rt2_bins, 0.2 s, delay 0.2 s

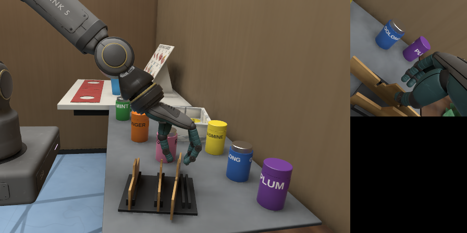R 457 -177 78, 8 -3 -100, 94 -32 9, 20, tips 13 23 105, 18 56 106, 3 56 105. Base. Camera 333 -606 293, 24 93 -29, 97 -23 7

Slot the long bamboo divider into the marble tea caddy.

0 128 128 127 128 128 128 246 128 130 128 128 124 128 128 125 128 128 128 128
